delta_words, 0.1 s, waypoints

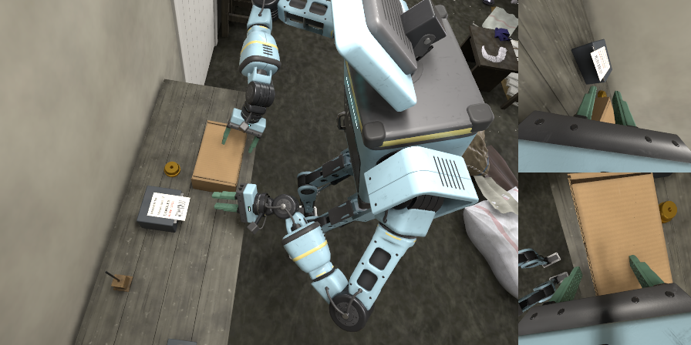R 23 937 575, -27 91 -31, -96 -24 15, 86. L -32 903 353, -94 31 17, -18 -84 51, 30. Base. Camera 1022, 9 89 45, 99 -10 0

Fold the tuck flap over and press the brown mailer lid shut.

R left 10 up 29 away 1 tipright 1 close 38 L left 37 down 17 near 12 tipaway 19 ccw 6 tipleft 2 open 1 B500500500
